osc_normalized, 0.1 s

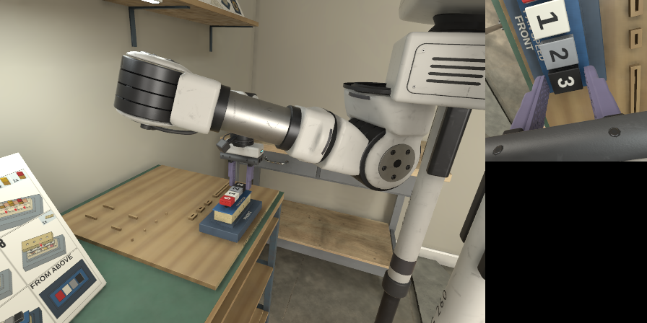R 551 -179 106, 0 0 -100, 100 1 0, 40. Base. Camera 276 495 450, 35 -87 -36, -92 -39 5

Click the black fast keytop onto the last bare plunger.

[-0.001, 0.000, 0.019, 0.000, 0.000, 0.000, 0.16, 0.000, 0.000, 0.000]
